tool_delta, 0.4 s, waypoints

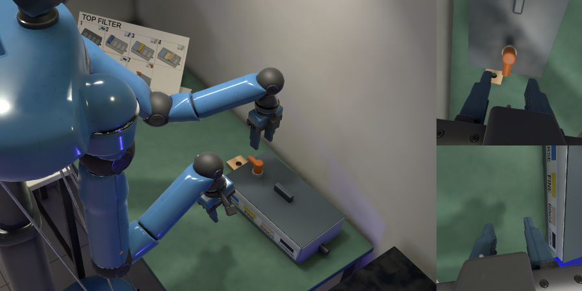R 76 1298 1047, 19 97 16, 74 -24 63, 40. L 195 1227 1263, 0 100 1, -76 0 -64, 47. Base. Camera 1461, 4 70 71, 100 -5 0

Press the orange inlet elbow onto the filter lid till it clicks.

done
